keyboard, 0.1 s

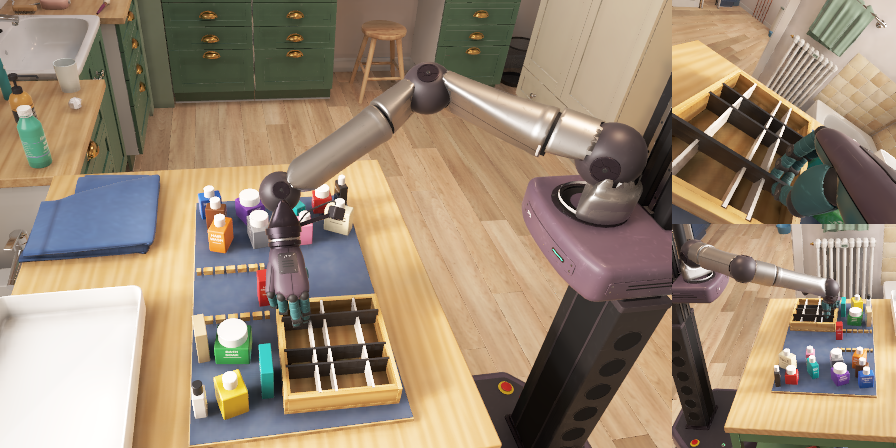R -22 806 723, 8 100 -6, 13 -7 -99, 0, tips 15 39 124, 24 53 125, 7 54 125, -10 43 56, -22 42 50. Base. Camera 872, 4 63 78, 100 -6 0

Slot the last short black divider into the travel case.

> f2
